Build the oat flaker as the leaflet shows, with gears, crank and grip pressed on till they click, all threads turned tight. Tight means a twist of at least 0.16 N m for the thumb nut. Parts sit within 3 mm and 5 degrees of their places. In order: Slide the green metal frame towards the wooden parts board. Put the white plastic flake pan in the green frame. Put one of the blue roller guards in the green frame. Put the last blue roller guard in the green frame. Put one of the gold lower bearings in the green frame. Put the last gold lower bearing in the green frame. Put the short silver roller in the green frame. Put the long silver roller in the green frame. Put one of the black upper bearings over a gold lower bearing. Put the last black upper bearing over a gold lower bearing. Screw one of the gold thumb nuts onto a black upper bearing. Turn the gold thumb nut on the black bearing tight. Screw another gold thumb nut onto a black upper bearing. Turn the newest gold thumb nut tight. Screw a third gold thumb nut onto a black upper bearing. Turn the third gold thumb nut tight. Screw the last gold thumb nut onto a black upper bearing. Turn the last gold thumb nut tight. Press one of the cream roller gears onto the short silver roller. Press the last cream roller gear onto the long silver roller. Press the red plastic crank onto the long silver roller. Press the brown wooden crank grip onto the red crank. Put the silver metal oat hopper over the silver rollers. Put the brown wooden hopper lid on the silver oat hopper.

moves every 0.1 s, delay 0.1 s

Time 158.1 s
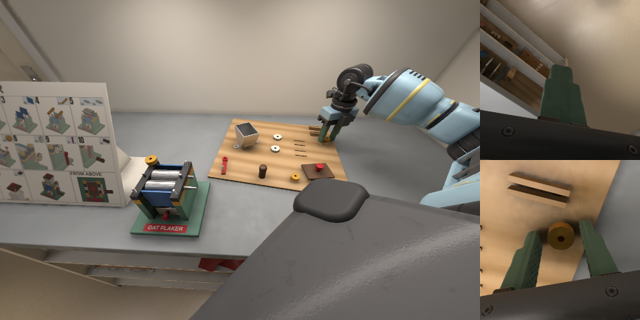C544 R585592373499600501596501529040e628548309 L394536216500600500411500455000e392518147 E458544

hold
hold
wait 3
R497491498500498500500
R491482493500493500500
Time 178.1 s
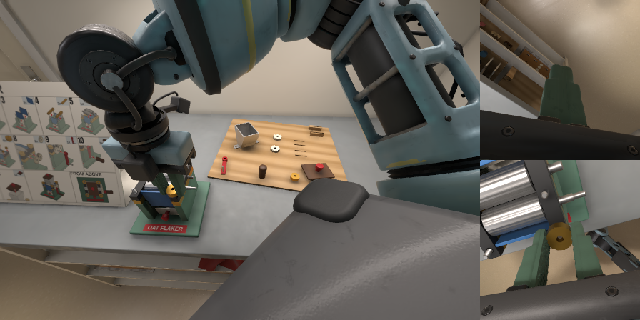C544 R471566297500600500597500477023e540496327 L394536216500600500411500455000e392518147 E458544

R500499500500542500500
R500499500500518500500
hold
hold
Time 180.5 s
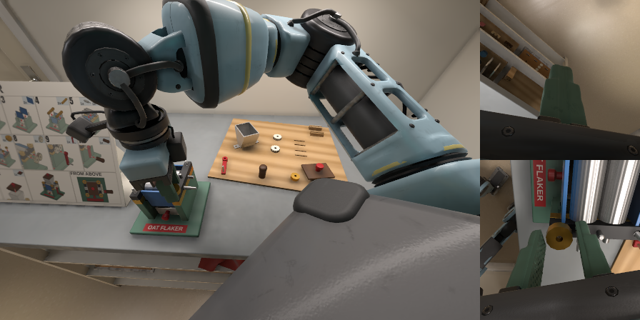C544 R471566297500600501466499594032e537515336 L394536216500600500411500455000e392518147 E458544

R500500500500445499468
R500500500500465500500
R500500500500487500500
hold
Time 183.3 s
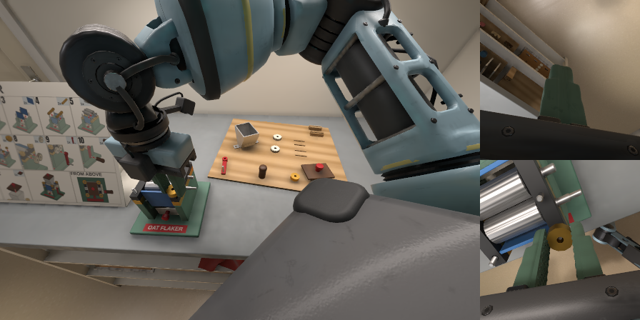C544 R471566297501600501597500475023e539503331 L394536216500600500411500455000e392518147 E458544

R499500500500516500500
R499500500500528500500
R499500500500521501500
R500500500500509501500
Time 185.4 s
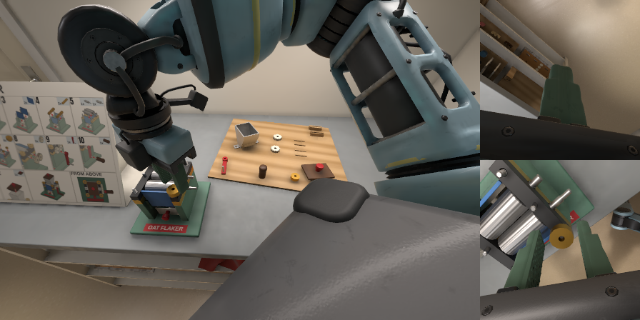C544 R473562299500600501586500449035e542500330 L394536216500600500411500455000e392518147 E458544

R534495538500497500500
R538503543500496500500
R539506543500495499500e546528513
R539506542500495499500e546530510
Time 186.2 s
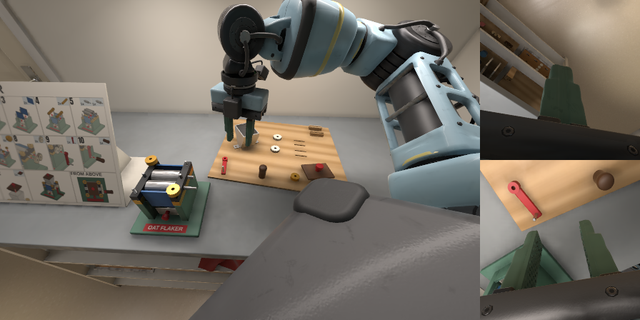C544 R505563335499600500593500462040e579518338 L394536216500600500411500455000e392518147 E458544

R539506543501494500500
R540506543500494500500
R539506543500494499500
R538505543501494499500e519508492
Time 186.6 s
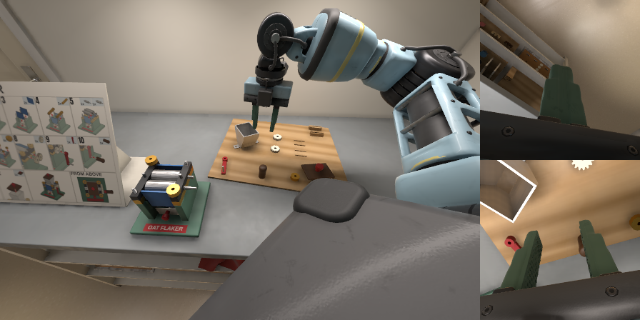C544 R523565353499600499596500471040e594527335 L394536216500600500411500455000e392518147 E458544

R539505543501495500500
R539505542500495500500
R539506542500495500500
R537507542501495500500
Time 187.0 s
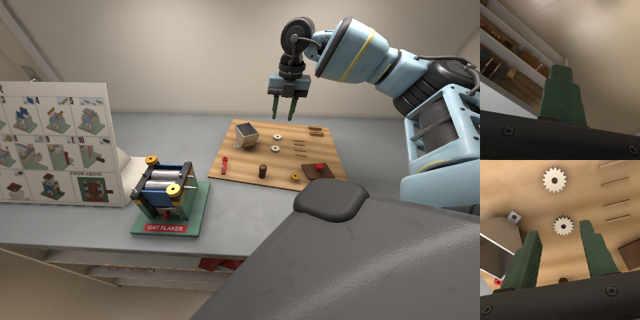C544 R540568372499600499598500479040e602531332 L394536216500600500411500455000e392518147 E458544

R534508538501496499500
R529510533500497499500
R521510525501497500500
R513508516501498500500
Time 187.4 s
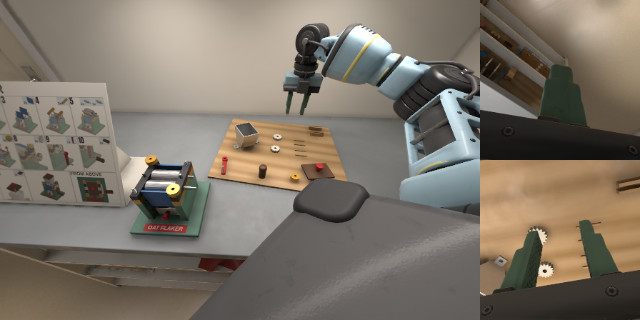C544 R554572388500600499599500484040e603534331 L394536216500600500411500455000e392518147 E458544

R506504508
hold
hold
hold
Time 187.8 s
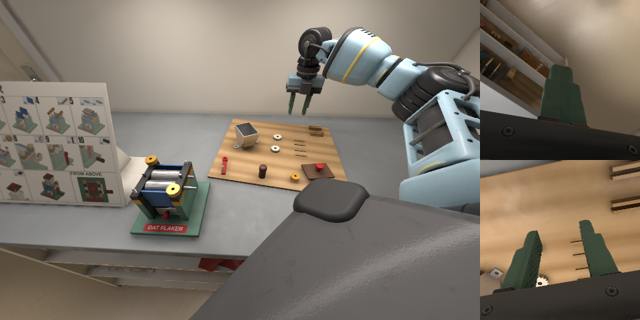C544 R557573391499600500599500486040e603534332 L394536216500600500411500455000e392518147 E458544

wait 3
B501503498
B502506495
B503508493
B505511491
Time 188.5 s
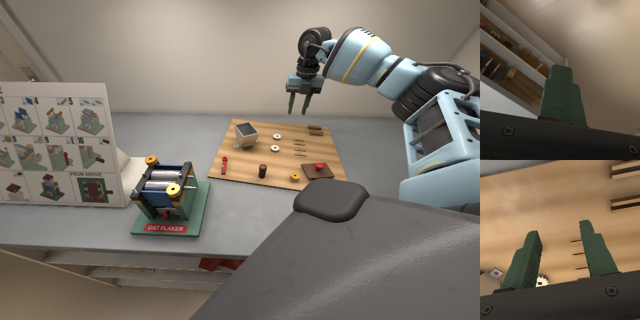C544 R557573391499600500599501486040e603534332 L394536216500600500411500455000e392518147 E458544

B506514488
B507516486
B508519484
B508522482
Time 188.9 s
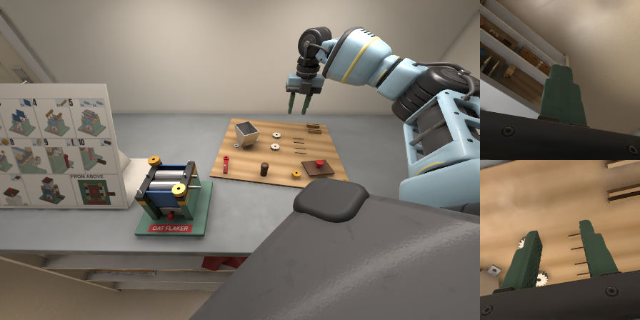C544 R557573391499600500599501486040e603534332 L394536216500600500411500455000e392518147 E458544

B509524480
B511525479
B512527477
B512529475
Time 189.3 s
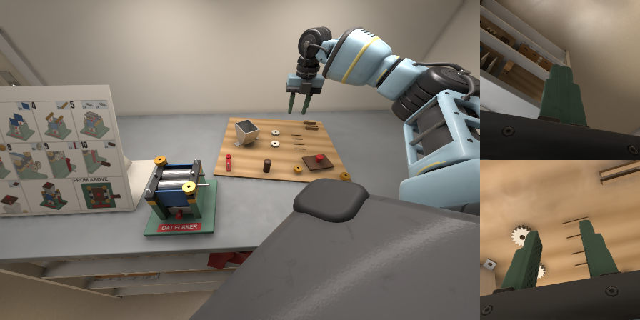C544 R557573391499600500599501486040e603534332 L394536216500600500411500455000e392518147 E458544

B513532473
B514533473
B514534471
B515535470
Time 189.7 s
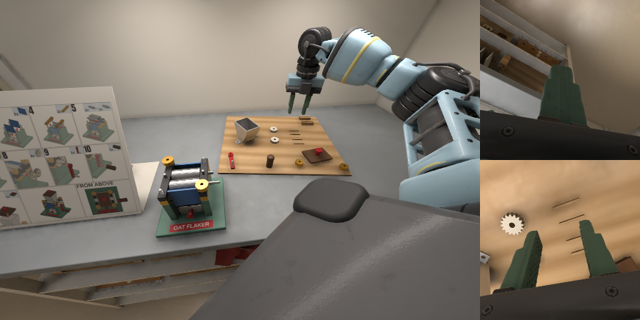C544 R557573391499600500599501486040e603534332 L394536216500600500411500455000e392518147 E458544

B516537469
B516538469
B516538468
B516538467
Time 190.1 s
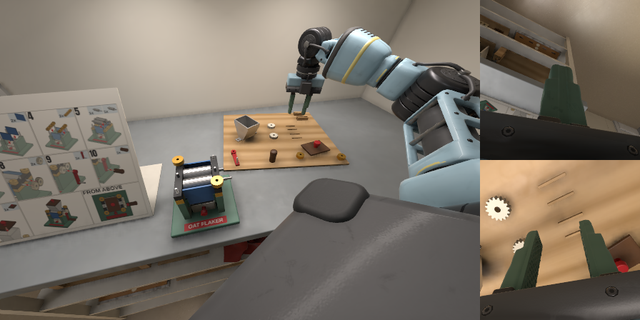C544 R557573391499600500599501486040e603534332 L394536216500600500411500455000e392518147 E458544

B517538467
B517538467
B516539468
B516539468
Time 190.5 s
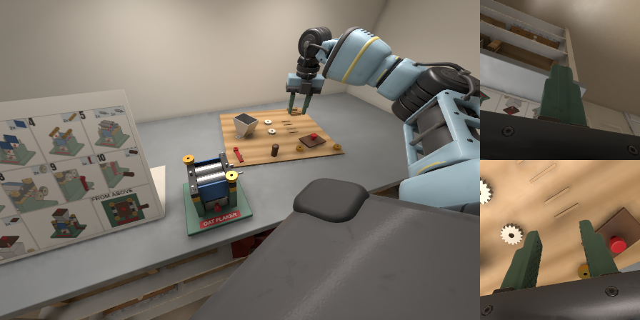C544 R557573391499600500599501486040e603534332 L394536216500600500411500455000e392518147 E458544

B516537468
B516536469
B515536470
B514535471
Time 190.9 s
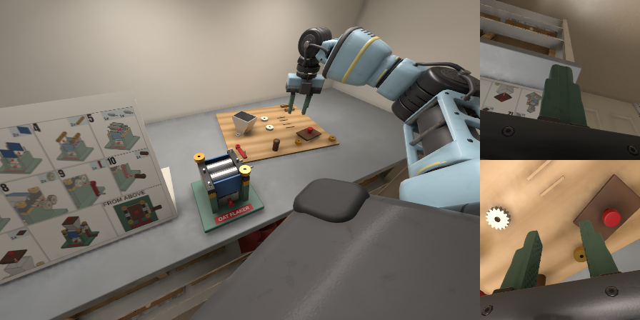C544 R557573391499600500599501486040e603534332 L394536216500600500411500455000e392518147 E458544

B514533471
B514532473
B513530475
B512528477
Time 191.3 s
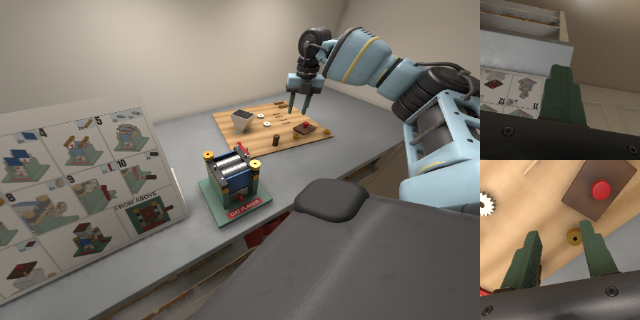C544 R557573391499600500599501486040e603534332 L394536216500600500411500455000e392518147 E458544

B511526478
B509524480
B508522481
B508519483
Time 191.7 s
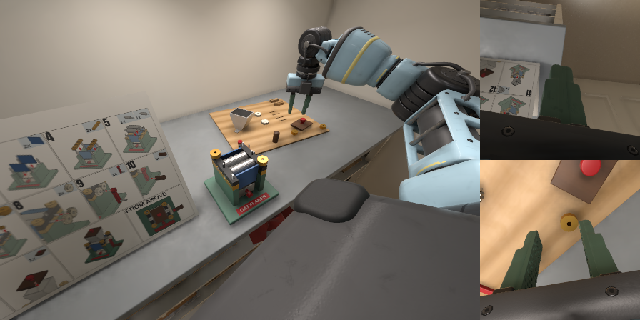C544 R557573391499600500599500486040e603534332 L394536216500600500411500455000e392518147 E458544

B507517486
B506514488
B505512490
B504509492
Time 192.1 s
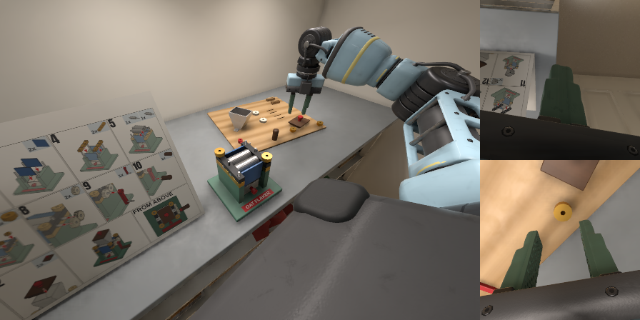C544 R557573391500600500599500486040e604534332 L394536216500600500411500455000e392518147 E458544

B502506495
B501503498
hold
hold
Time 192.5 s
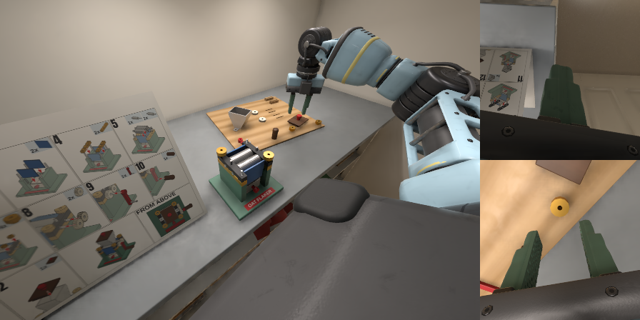C544 R557573391500600500599500486040e603534332 L394536216500600500411500455000e392518147 E458544

hold
hold
R504505499
R508510498500501500500
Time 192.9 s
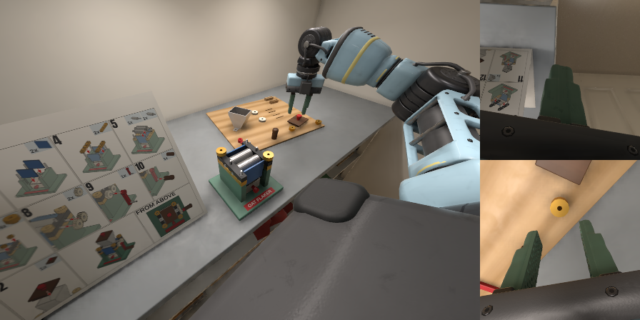C544 R557573391500600500599500486040e603534332 L394536216500600500411500455000e392518147 E458544

R509512498
R507510499
R504505499
hold
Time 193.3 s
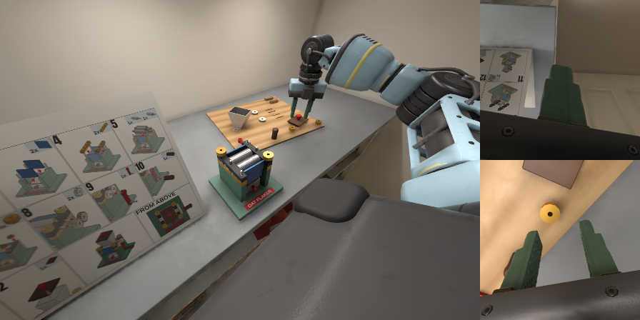C544 R560578391499600500599501485040e606536330 L394536216500600500411500455000e392518147 E458544

R500500500
hold
R499502501
R496509502
R493517503500499500500
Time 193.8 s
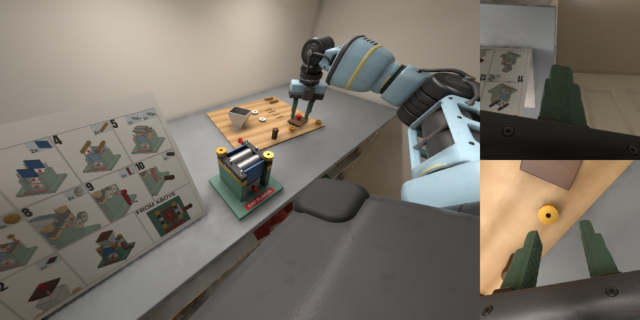C544 R560578391499600500599501485040e606536330 L394536216500600500411500455000e392518147 E458544

R493524504500498500500
R494527504
R496522502
R498515500
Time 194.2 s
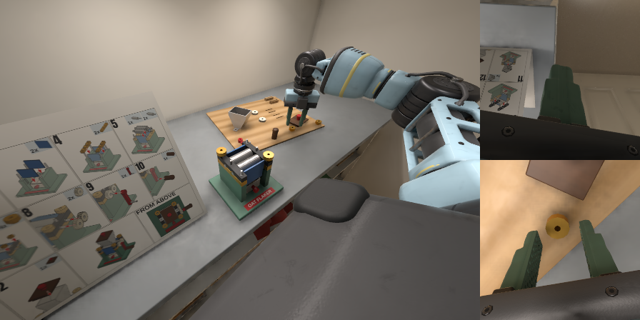C544 R557588392500600500599500486040e604538331 L394536216500600500411500455000e392518147 E458544

R500507500
hold
hold
R500500500500499500460
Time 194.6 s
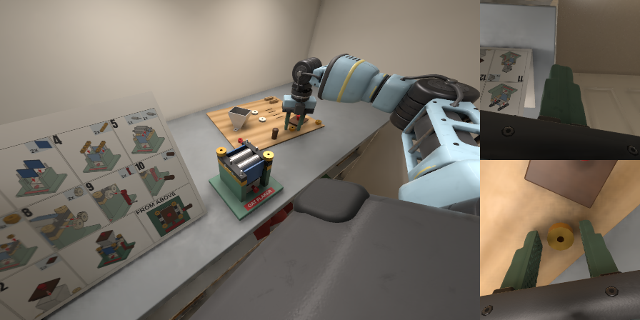C544 R557592392499600500599501486040e604539331 L394536216500600500411500455000e392518147 E458544

hold
hold
hold
hold
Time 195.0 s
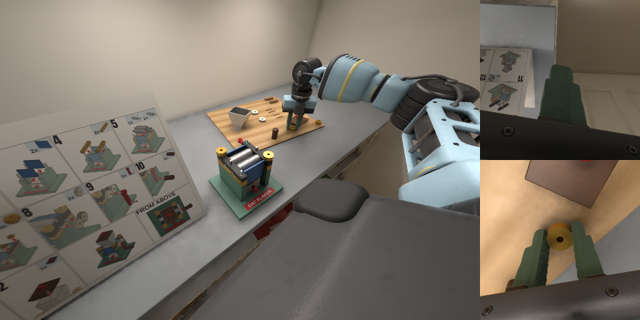C544 R557592392499600500599501487024e604539331 L394536216500600500411500455000e392518147 E458544

hold
R499491499500498500500
R497481496500493500500
R491476491500480500500
R487475486500466500500
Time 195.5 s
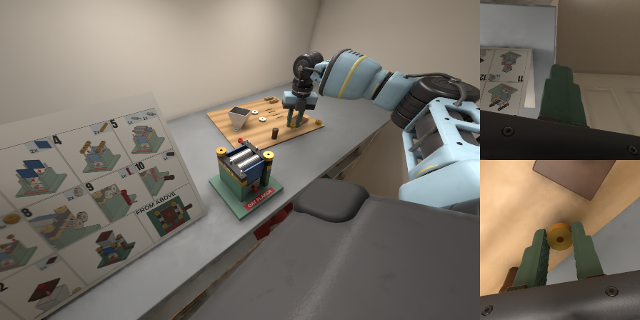C544 R556587391499600500600501496024e604538331 L394536216500600500411500455000e392518147 E458544

R483477482500457500500
R482481480499454501500e500493498
R481485479499451501500
R482488480500451500500
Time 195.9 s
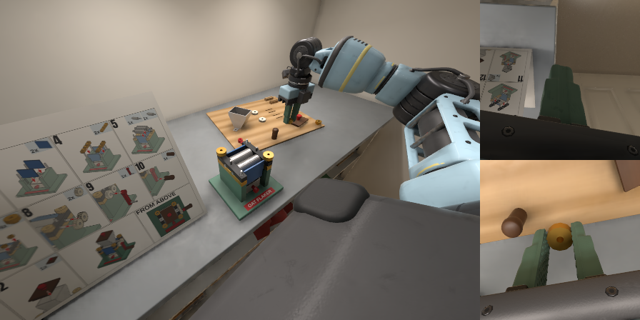C544 R549577383499600500581501558024e605536331 L394536216500600500411500455000e392518147 E458544

R482490481500452500500
R483490481500451500500
R484490481500451500500
R483490482499451500500e496493501
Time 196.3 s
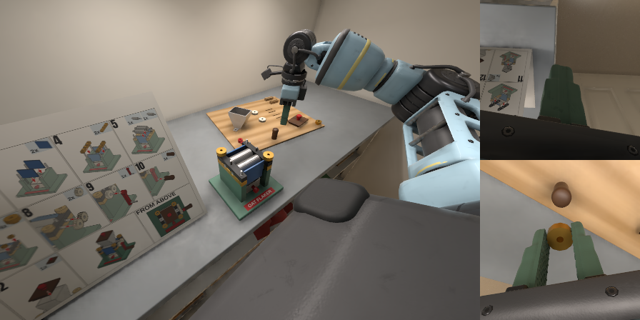C544 R541573374499600500520500598024e604535332 L394536216500600500411500455000e392518147 E458544

R483490482499451500500
R484490483500452501500
R485491483500452501500
R484491482500451500500
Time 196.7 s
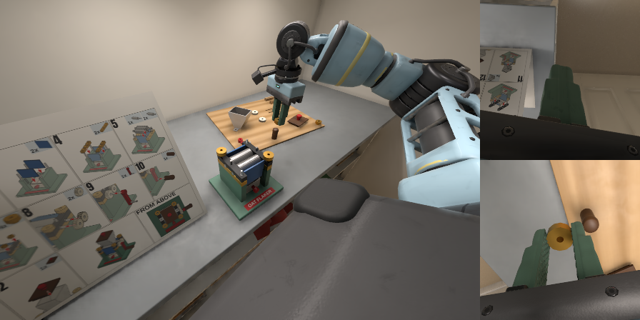C544 R534568366499600500449500586024e601533333 L394536216500600500411500455000e392518147 E458544

R483490482500451500500
R484490483500452500500e490493504
R484490482500452500500e491491503
R483490481500451500500
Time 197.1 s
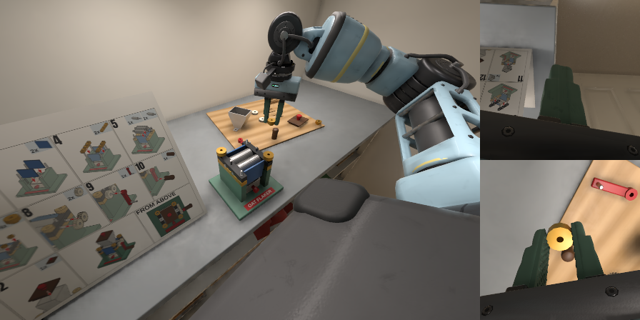C544 R527564359499600500404499528024e598531334 L394536216500600500411500455000e392518147 E458544

R483490481500451500500
R482490481500451500500
R480490479500451500500e485493505
R479491477500452500500e485490504
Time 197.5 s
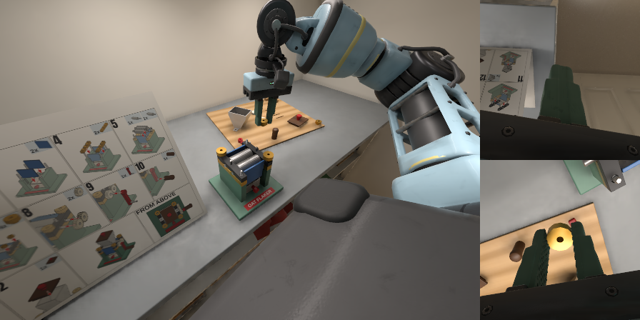C544 R519560350499600500411499455024e592528336 L394536216500600500411500455000e392518147 E458544

R480495477500456500500
R480501478500461500500
R484505483499470500500
R489505488499480500500
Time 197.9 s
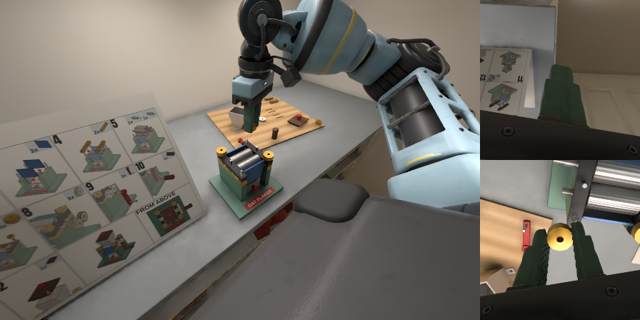C544 R510558340500600500455500411024e585525339 L394536216500600500411500455000e392518147 E458544

R494503494500490501500
R498501498
R500500500500500500500
hold
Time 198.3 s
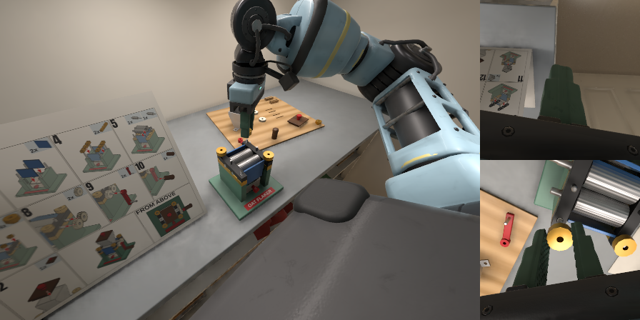C544 R508560338499600500467500406024e583525339 L394536216500600500411500455000e392518147 E458544

R500501500
R501507499
R501512499
R500513500
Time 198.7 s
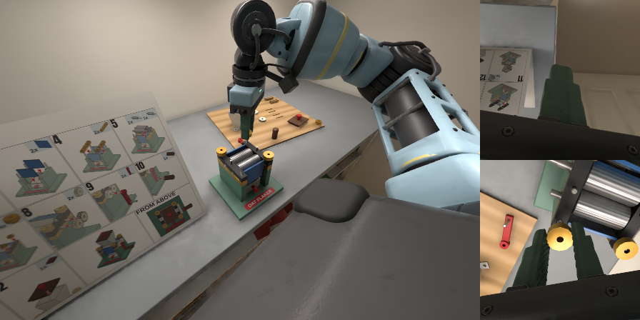C544 R508562338500600500467499406024e583526339 L394536216500600500411500455000e392518147 E458544

R500511501500504500500
R500506500500524500500e502498499
R500502500500545500500e500496499
R500501500500553500500
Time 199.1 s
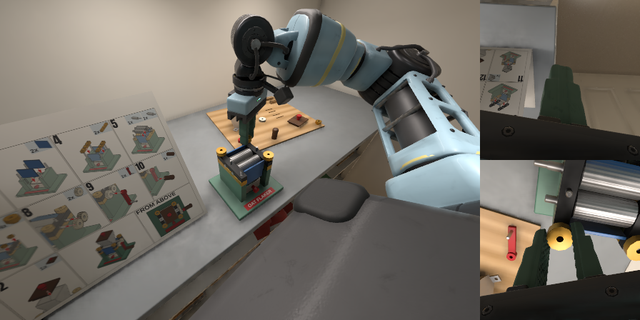C544 R508565338499600500445500417023e584527339 L394536216500600500411500455000e392518147 E458544

R500501500500556500500e501497499
R500501500499556500500
R500501500499556500500e501494498
R500501500499556500500
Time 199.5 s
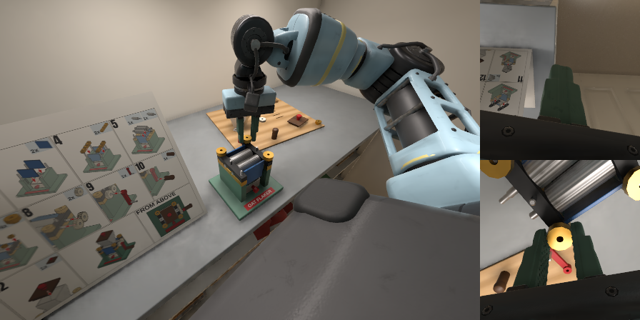C544 R508565338499600500401499486023e584526339 L394536216500600500411500455000e392518147 E458544

R500501500500556500500
R500501500500556500500
R500501500499556500500e500496499
R500501500499556500500
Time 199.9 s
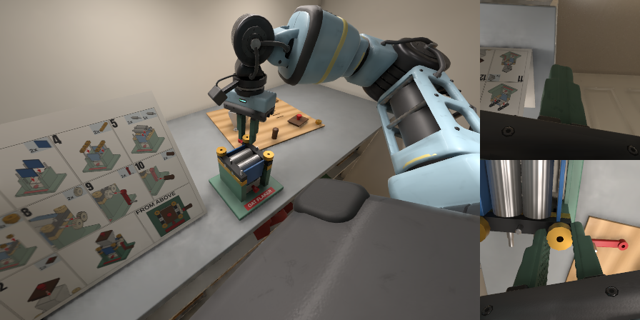C544 R508565338499600500424500565023e584524339 L394536216500600500411500455000e392518147 E458544

R500501500500556500500e502494498
R500501500499556500500
R500501500499556500500
R500501500500556500500e501497499
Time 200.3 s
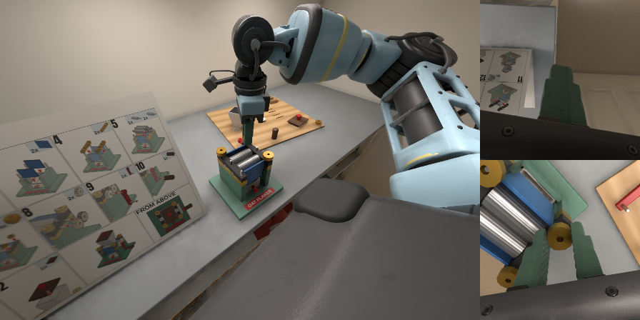C544 R508565338499600500499500600023e585522338 L394536216500600500411500455000e392518147 E458544

R500501500500556500500
R500501500499555500500e501494498
R500501500499555500500
R500501500500556500500
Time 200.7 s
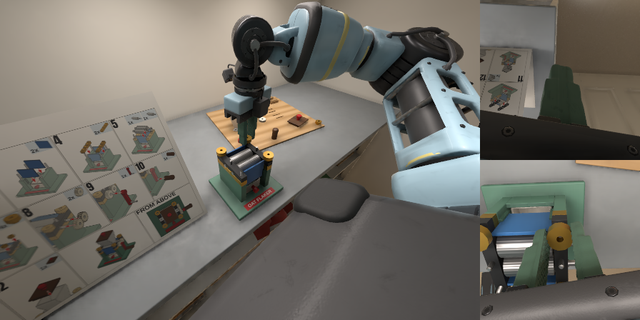C544 R508566338499600500574500567023e585520337 L394536216500600500411500455000e392518147 E458544

R500501500500556500500
R500501500500556500500e501494498
R500501500500556500500
R500501500500556500500
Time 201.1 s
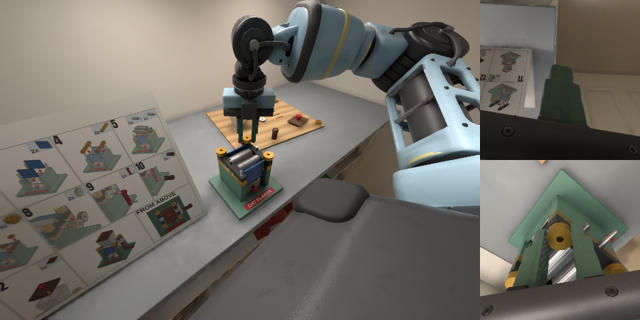C544 R508566338500600500599500489023e585519337 L394536216500600500411500455000e392518147 E458544

R500501500500557500500e501495498
R500501500500556500500
R500501500500552500500
R500501500500532501500
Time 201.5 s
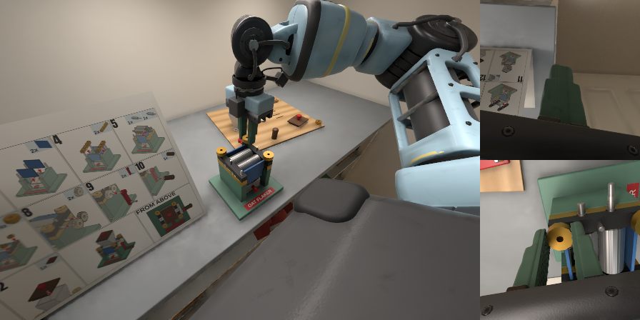C544 R508565338500600500557500418023e585516336 L394536216500600500411500455000e392518147 E458544

R500501500500511500500
R500501500500502500500
hold
R500501500500499500510
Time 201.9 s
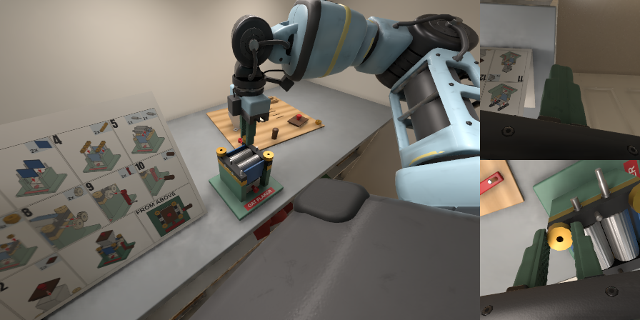C544 R508566338500600500540500409023e585516336 L394536216500600500411500455000e392518147 E458544

R500501500500499500509e500497499
hold
hold
R500500500500496500500
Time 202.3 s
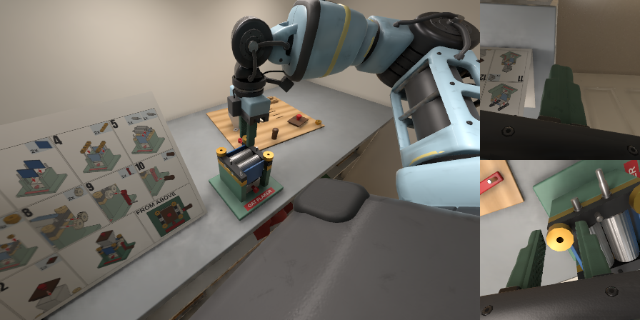C544 R508566338500600500541500409032e585515336 L394536216500600500411500455000e392518147 E458544

R500500500500477500500e499511504
R500500501500455500500
R500500501500446500500
R500500500500444500500e500503501
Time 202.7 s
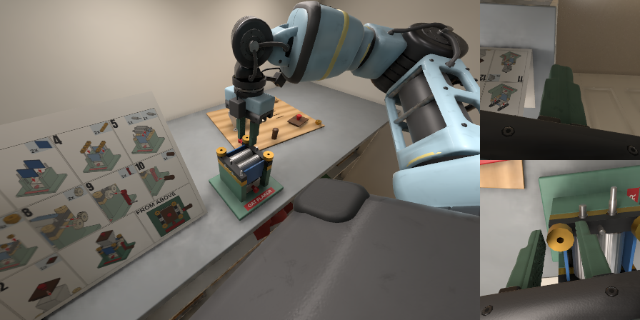C544 R508566338500600500577500436032e585519337 L394536216500600500411500455000e392518147 E458544

R500500499500444500500
R500500500500444500500
R500500500500445500500
R500500500500445500500e501504501
